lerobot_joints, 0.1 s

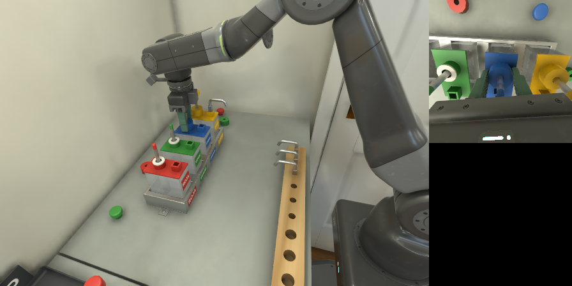R joints 9 44 60 0 76 162, 644 -161 138, 0 0 -100, 15 -99 0, 41. Torso joints 454. Base. Camera 342 376 516, 29 -74 -61, -95 -32 -7
{"j1.pos": 9.2, "j2.pos": 44.1, "j3.pos": 59.8, "j4.pos": -0.1, "j5.pos": 76.1, "j6.pos": 162.4, "grip.pos": 37, "t1.pos": 453.9, "forward.pos": 0.0, "left.pos": 0.0, "turn_left.pos": 0.0}

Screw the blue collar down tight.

{"j1.pos": 9.2, "j2.pos": 44.3, "j3.pos": 59.5, "j4.pos": -0.1, "j5.pos": 76.4, "j6.pos": 164.6, "grip.pos": 51, "t1.pos": 453.9, "forward.pos": 0.0, "left.pos": 0.1, "turn_left.pos": 0.0}
